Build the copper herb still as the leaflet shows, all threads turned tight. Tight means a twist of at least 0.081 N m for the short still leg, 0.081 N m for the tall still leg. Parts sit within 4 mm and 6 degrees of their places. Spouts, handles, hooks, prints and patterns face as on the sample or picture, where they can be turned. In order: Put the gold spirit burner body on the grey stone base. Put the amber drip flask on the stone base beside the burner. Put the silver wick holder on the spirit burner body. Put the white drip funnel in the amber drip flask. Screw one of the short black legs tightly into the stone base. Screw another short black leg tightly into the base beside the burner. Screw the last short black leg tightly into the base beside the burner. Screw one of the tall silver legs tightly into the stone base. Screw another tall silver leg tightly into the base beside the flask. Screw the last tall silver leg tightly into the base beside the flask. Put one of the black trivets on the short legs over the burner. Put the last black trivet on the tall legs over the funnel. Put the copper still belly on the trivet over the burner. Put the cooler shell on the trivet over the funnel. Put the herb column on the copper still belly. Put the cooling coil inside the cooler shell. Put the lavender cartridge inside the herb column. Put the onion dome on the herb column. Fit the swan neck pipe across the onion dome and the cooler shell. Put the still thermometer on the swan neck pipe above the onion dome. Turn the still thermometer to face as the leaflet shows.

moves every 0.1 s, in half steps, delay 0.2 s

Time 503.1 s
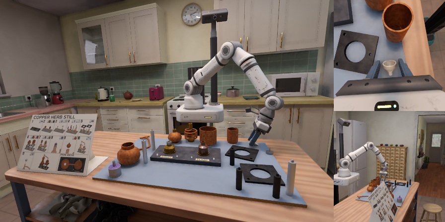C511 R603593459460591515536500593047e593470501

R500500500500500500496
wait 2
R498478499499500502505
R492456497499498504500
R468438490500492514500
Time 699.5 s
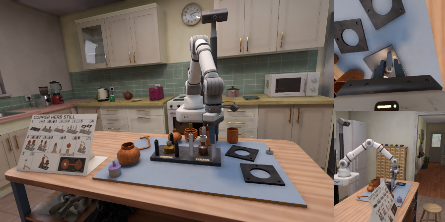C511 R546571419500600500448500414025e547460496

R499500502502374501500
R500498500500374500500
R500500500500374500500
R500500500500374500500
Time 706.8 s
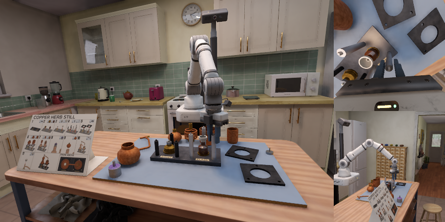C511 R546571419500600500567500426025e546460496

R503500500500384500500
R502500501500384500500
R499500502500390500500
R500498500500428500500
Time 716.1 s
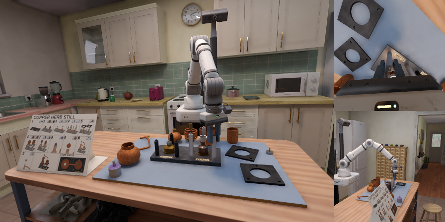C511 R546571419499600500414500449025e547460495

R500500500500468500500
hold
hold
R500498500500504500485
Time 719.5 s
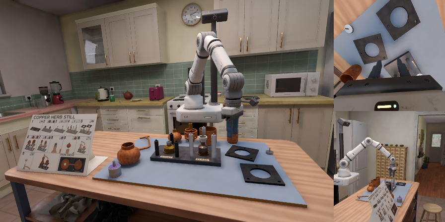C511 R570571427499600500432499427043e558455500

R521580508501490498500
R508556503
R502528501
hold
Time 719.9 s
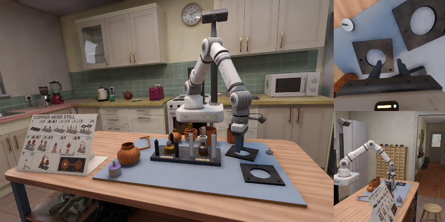C511 R577589429499600501441500419043e564464494

hold
hold
hold
R498514499
R500526497
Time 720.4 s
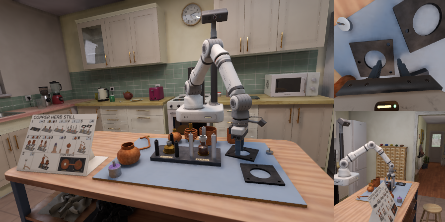C511 R577591429500600501441500419043e564466492

R501526498
R501516498
hold
hold
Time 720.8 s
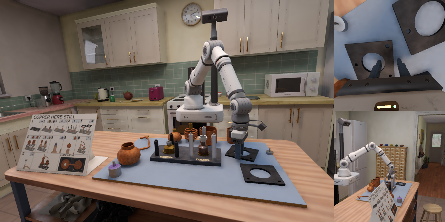C511 R577595429500600501441500419043e564469491

R500500500
hold
R500500500500500500475
hold
hold
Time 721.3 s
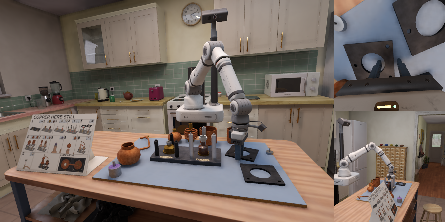C511 R577596429500600501441500419043e564470490

hold
hold
hold
hold
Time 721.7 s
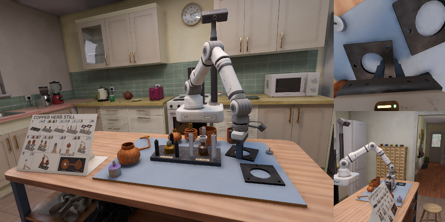C511 R577596428500600501441500419025e564470490

hold
R499478502500500500490
R499452502
R494418501
R484400501500498500500
R472394502500496500500
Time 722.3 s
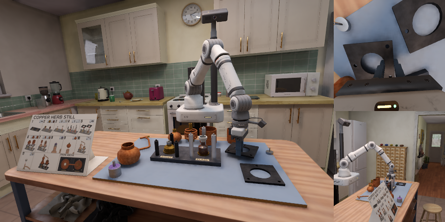C511 R577590429499600500441500419025e564467492

R460402504500496500500
R448414505500494500500
R435426505500492500500
R421440505501490498500
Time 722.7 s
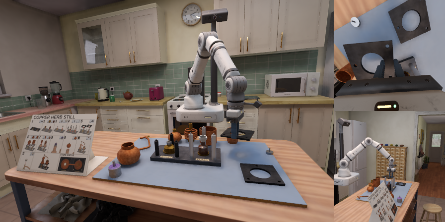C511 R571570429499600500443499418025e560455501

R408452506501490498500
R395466507502488501500
R385476510502486501500
R375488510502484501500
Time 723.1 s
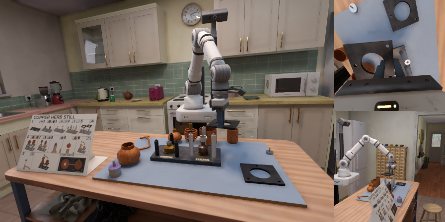C511 R554558430500600500449500414025e552448507

R367494509500484500500
R362498508500484500500
R363498511500484500500
R365502510502484501500
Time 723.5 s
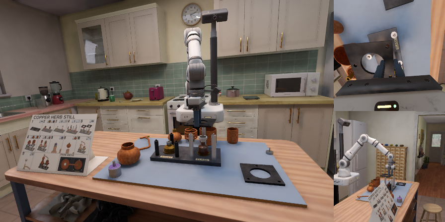C511 R528556432500600500459500409025e540447509

R374508509502484501500
R401530506500488500500
R432550506500492500500
R466554503
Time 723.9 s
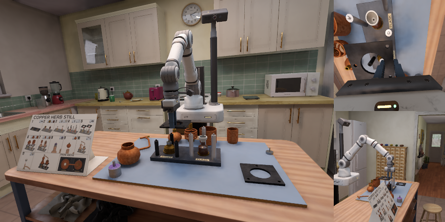C511 R501557434500600501470500405025e527450509

R487544501
R499526502
R502512501
R502504501
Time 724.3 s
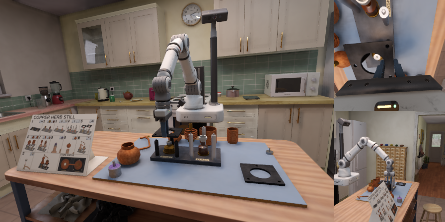C511 R494568434500600500473500404025e521455505

hold
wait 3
R500500500
R500504500
R500506500
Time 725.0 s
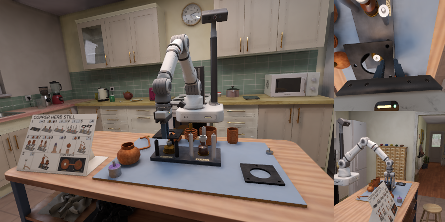C511 R494569434500600500472500404025e521456504

R502506501
R502506501
R500506500
R500506500
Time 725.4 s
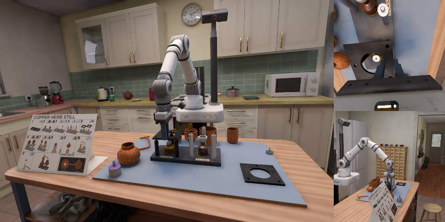C511 R494570434500600500472500404025e521457504

R500506500
R502506501
R500506500
hold
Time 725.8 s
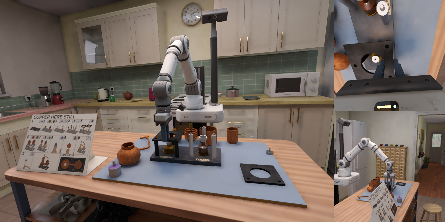C511 R494572434500600500472500404025e521457503

R499500502
hold
hold
R500500500500500500522
hold
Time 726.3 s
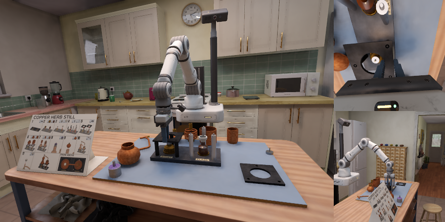C511 R494573434500600501472500404025e520458503

hold
hold
hold
hold
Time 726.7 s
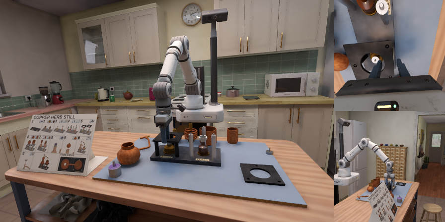C511 R494573434500600501472501404046e520458503

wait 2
R502488501
R502468501
R508446499
R523432495
R553440484
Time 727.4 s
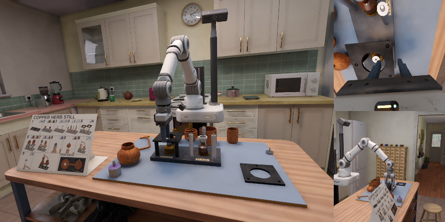C511 R494570434500600501472501404047e521457504

R586462472500498500500
R610484465
R621496463
R625498461
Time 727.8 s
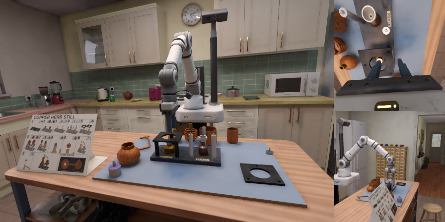C511 R504559431499600500473500404047e527452506

R625500461
R627500462500498500500
R627500462
R625500461
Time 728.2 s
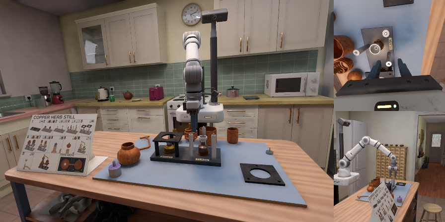C511 R526558424499600500473500404047e539453502

R623502462
R616510464
R606520467498498499500
R594534471
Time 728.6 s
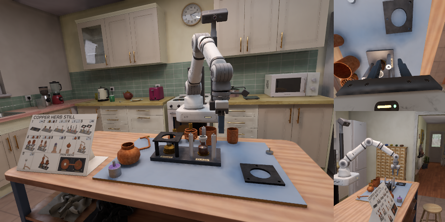C511 R555559415499600501474500403047e552458497

R582548474
R567562478
R553574484
R540584489
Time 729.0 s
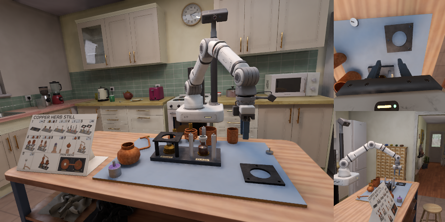C511 R575565409499600500475500403047e562467491

R527590492
R516582494
R507562497
R501536498
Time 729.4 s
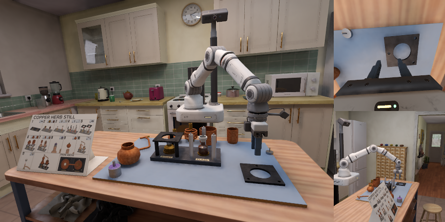C511 R584582406499600500475500403047e567479485

R499516502
hold
hold
hold
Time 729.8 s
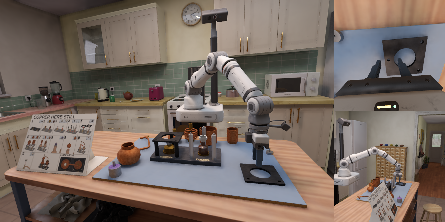C511 R585591406499600500475500403047e568484483

R500498500
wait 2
R500512500
R501526498
R501528498
R500518500
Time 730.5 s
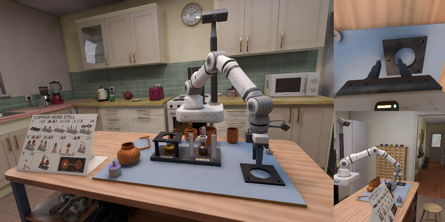C511 R585592406499600500475500403047e568484483

hold
hold
R500500500
hold
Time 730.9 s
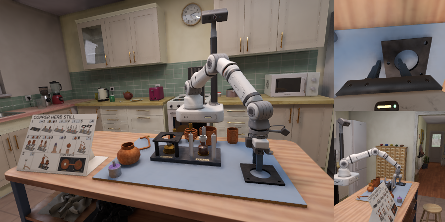C511 R585596406499600500475500403047e568487482

R500500500500500500475
hold
hold
hold
hold
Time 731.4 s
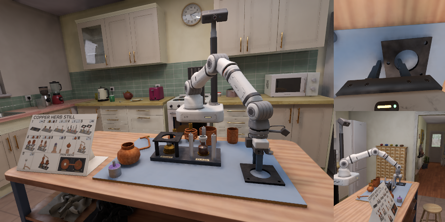C511 R585596405499600500475500403041e568487482

hold
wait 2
R499478502500500500490
R499452502
R494418505
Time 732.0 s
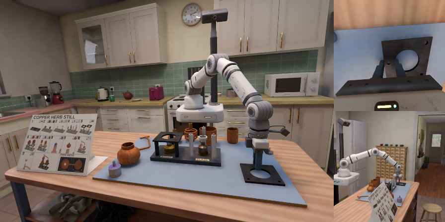C511 R585596406499600500475500403029e568487482

R489400512
R478392521
R468400529
R455410539
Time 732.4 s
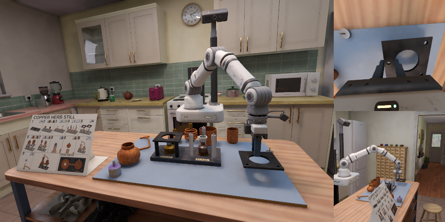C511 R584582407499600500475500403029e567478486

R447420548
R437432558500502500500
R427444566
R414456577
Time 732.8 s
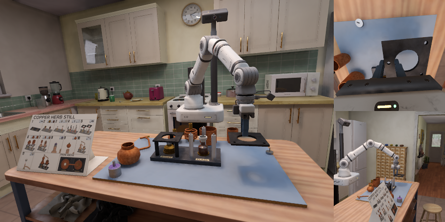C511 R574562416499600500475500403029e561462495

R407464584
R402470587502502501500
R403476586
R419496573
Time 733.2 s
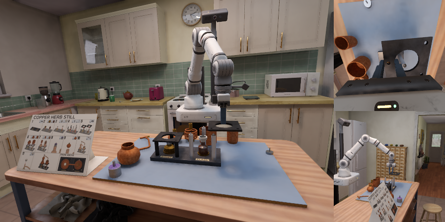C511 R559554429500600500474500403029e553447508

R440518553
R468534529
R485536511
R496526502499502502500
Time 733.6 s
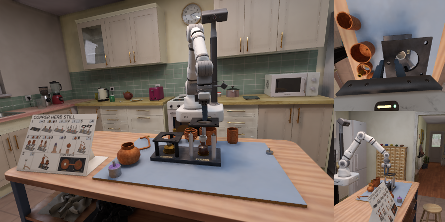C511 R541554445500600501473501404029e545440519

R500514500
hold
hold
hold
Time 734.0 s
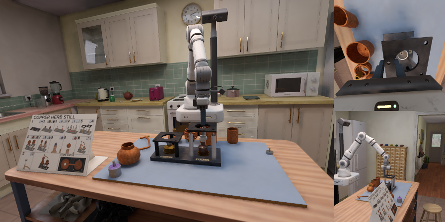C511 R540559446499600501472500404029e545441517

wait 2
R502502501498500499500
R502504501498500496500
R500506503
R499506502
R500508500
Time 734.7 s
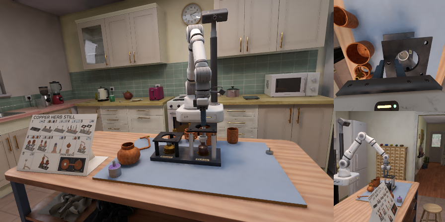C511 R541560446500600500472500404029e544441516

R500508500
R500506500
R500506500
R500506500
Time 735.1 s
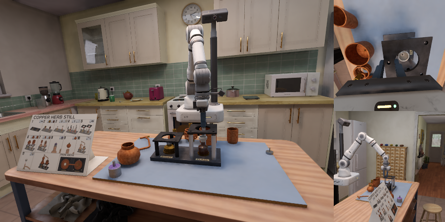C511 R541562446501600500472500404029e544442516

R500506500
hold
hold
hold
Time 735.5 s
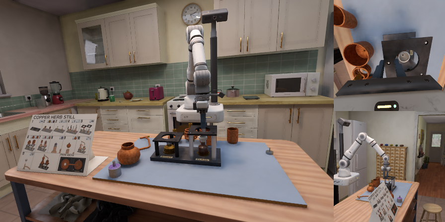C511 R541563446501600500472500404029e544442515

R500500500501500498540
R500500500501500498540
R500502500500500500540
R500500500500500500540
R502500501500498500532
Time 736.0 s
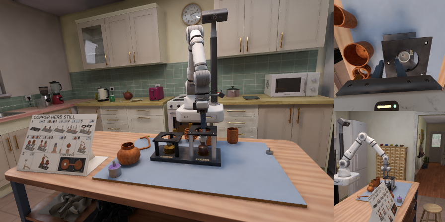C511 R541563446501600500472500404036e544442515

hold
R500500500500500500500
hold
hold
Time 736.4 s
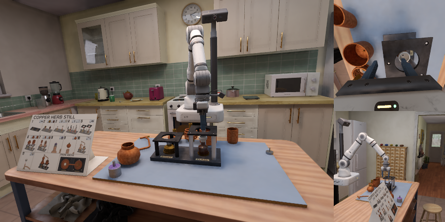C511 R541563446501600500473500404069e544442515

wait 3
R499496502
R499478502
R497458500
R481446499
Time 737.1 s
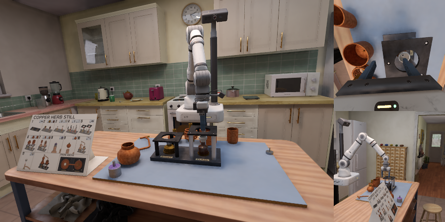C511 R541563446501600500473500404077e544442515

R459448496
R421470491
R392494487
R376512486
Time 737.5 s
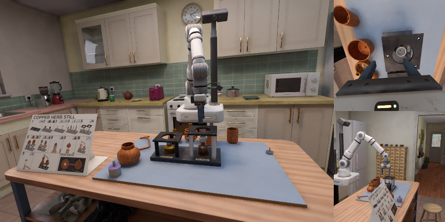C511 R537554446501600500473500404077e543439519

R371516485
R371516485
R371516485500500503500
R373518486
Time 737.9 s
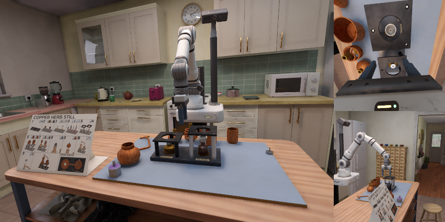C511 R513554443501600500473501404077e532443516

R373518486
R373516486
R371516485
R372516483
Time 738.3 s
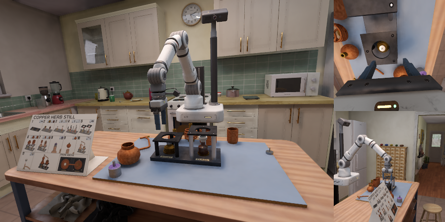C511 R487558439501600501473501404077e519451511

R376518486
R396528488
R421538491
R456540493
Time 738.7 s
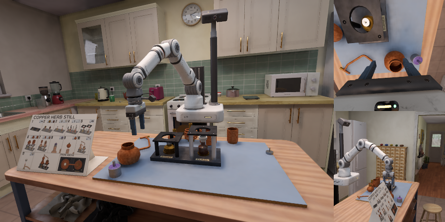C511 R460561436501600501473501404077e505463507

R481536499
R497522500
hold
R500500500499500502500
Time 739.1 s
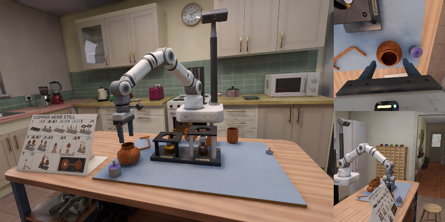C511 R449569435501600501473501404077e498472504

R500498500
hold
hold
hold
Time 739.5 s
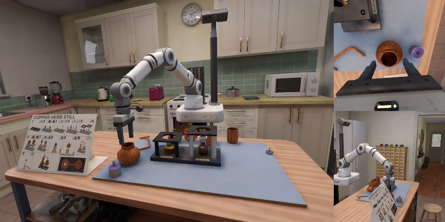C511 R449570435500600500473500404077e498472503

R502514501
R502528501
R500534500
R500528500
R500520500
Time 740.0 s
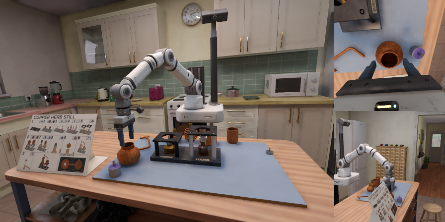C511 R449572435500600500473500404077e497473503

R502512501
R500506500
hold
hold
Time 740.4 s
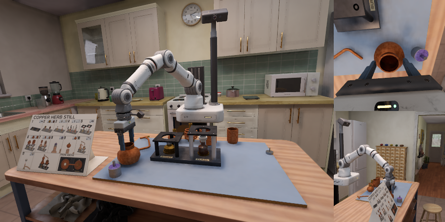C511 R449577435500600500473500404077e497476502

hold
R500498500500500500478
hold
hold
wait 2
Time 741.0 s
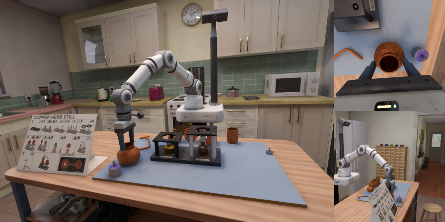C511 R449578435500600500473500404072e496476502

hold
R500500500
R500500500500500500494
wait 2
R500480500
R502458501
R509426501
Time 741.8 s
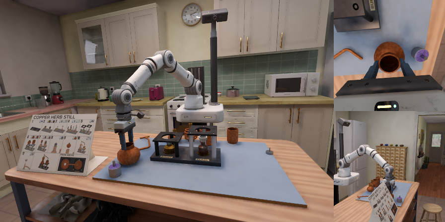C511 R449578435500600500473500404059e496476502

R521408505
R536404508
R552412512
R572426516
